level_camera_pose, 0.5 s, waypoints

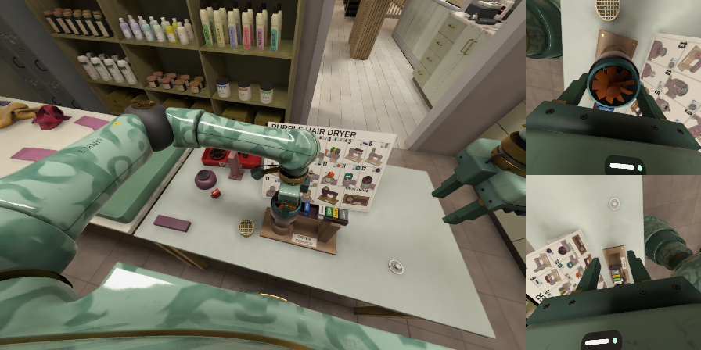R 360 306 164, -1 100 -1, -23 -1 -97, 48. L 71 454 258, 1 100 -1, 22 0 98, 83. Base. Head 12 52. Camera 642, 0 79 61, 100 0 0
R590577291499600499477499403048 L518614314501600499522500598083 B500500500 E500500

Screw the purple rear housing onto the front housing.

L518613315501600500522500598099 E499500
